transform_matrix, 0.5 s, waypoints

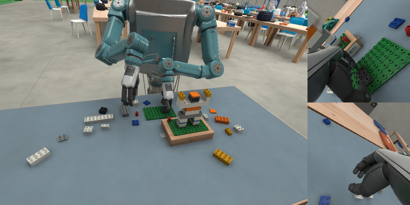R 577 -65 157, 0 0 -100, 98 -18 0, 25, tips 15 27 124, 24 66 126, 6 67 125. L 419 78 18, 0 0 -100, -95 -32 0, 27, tips 15 -18 106, 16 -75 107, 7 -44 64. Base. Camera 1096 63 524, -82 -6 -57, -11 99 6
right matrix: 0.180 0.984 0.003 0.577 0.984 -0.180 0.000 -0.065 0.001 0.003 -1.000 0.157; gripper: 0.025; thumb: 0.015 0.027 0.124; index: 0.024 0.066 0.126; middle: 0.006 0.067 0.125
left matrix: 0.317 -0.948 -0.001 0.419 -0.948 -0.317 0.004 0.078 -0.005 -0.001 -1.000 0.018; gripper: 0.027; thumb: 0.015 -0.018 0.106; index: 0.016 -0.075 0.107; middle: 0.007 -0.044 0.064
base: 0.000 0.000 0.000

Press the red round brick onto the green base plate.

right matrix: 0.363 0.932 -0.002 0.482 0.932 -0.363 -0.002 -0.062 -0.002 -0.001 -1.000 0.063; index: 0.024 0.067 0.126; middle: 0.007 0.067 0.125
left matrix: -0.100 -0.995 -0.003 0.401 -0.995 0.100 0.001 0.139 -0.001 0.003 -1.000 0.052; index: 0.016 -0.076 0.108; middle: 0.007 -0.043 0.073
